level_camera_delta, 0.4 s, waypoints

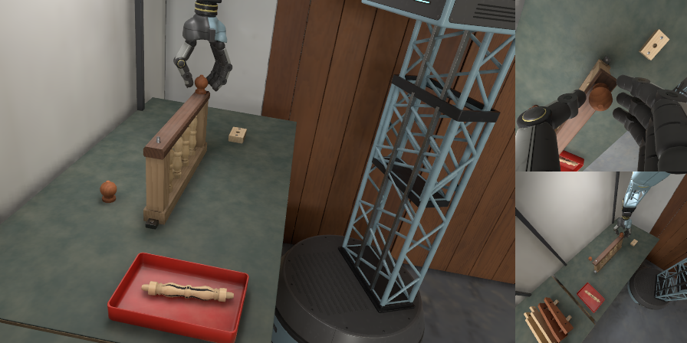R -117 335 1098, 0 100 1, 91 0 42, 49, tips 0 -36 176, 30 32 177, 0 35 178, -30 32 177. Camera 571, 6 49 87, 99 -13 0

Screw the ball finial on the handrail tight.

R499499499500440500499t500501500i500501500m500499500r500501500
